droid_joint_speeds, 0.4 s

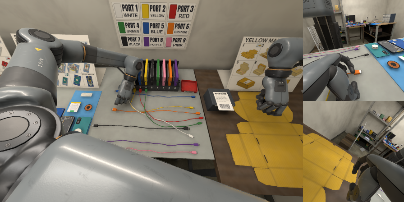R joints 106 68 -128 79 -59 98 5, 483 -347 166, 3 -8 -100, -98 -21 -1, 13, tips 17 26 108, 26 67 109, 6 44 75, -13 40 67. L joints 73 63 -104 81 -68 99 58, 389 315 39, -22 46 -86, 92 38 -3, 10, tips 17 -27 108, 26 -65 109, 6 -44 75, -13 -40 67. Torso joints 641. Base. Head 18 58. Camera 116 22 581, 51 17 -84, 31 -95 0

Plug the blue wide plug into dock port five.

[0.00, 0.00, 0.00, 0.00, 0.00, 0.00, 0.00, 0.86, 0.000, 0.000, 0.000, 0.000, 0.000, 0.000, 0.000, 0.000, 0.000, 0.000, 0.000, 0.000, 0.02, 0.04, 0.00, -0.08, -0.03, 0.06, -0.13, 0.89, 0.000, 0.000, 0.000, 0.000, 0.000, 0.000, 0.000, 0.000, 0.000, 0.000, 0.000, 0.000, 0.000, 0.000, 0.000, 0.000, 0.00, 0.00]
